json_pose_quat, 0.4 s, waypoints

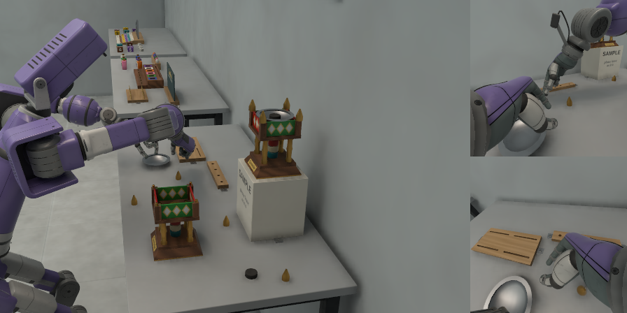R 633 126 71, -6 60 -80, 89 -33 -31, 13, tips 15 28 125, 15 67 126, 6 43 74, -10 40 66. L 538 180 71, 6 -60 -80, -89 33 -31, 12, tips 15 -27 124, 15 -66 126, 7 -43 74, -10 -40 66. Base. Camera -187 -1465 833, 52 76 -40, 83 -56 2
{"right": {"position": [0.633, 0.126, 0.071], "rotation": [0.283, -0.801, -0.507, -0.143], "gripper": 0.013, "thumb": [0.015, 0.028, 0.125], "index": [0.015, 0.067, 0.126], "middle": [0.006, 0.043, 0.074], "ring": [-0.010, 0.040, 0.066]}, "left": {"position": [0.538, 0.180, 0.071], "rotation": [0.140, 0.504, -0.804, 0.283], "gripper": 0.012, "thumb": [0.015, -0.027, 0.124], "index": [0.015, -0.066, 0.126], "middle": [0.007, -0.043, 0.074], "ring": [-0.010, -0.040, 0.066]}, "base": [0.000, 0.000, 0.000]}

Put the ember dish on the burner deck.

{"right": {"position": [0.634, 0.214, 0.053], "rotation": [0.292, -0.766, -0.559, -0.125], "gripper": 0.012, "thumb": [0.015, 0.027, 0.125], "middle": [0.006, 0.043, 0.073]}, "left": {"position": [0.535, 0.244, 0.054], "rotation": [0.123, 0.557, -0.767, 0.294], "gripper": 0.013, "index": [0.015, -0.067, 0.125], "ring": [-0.010, -0.041, 0.065]}}
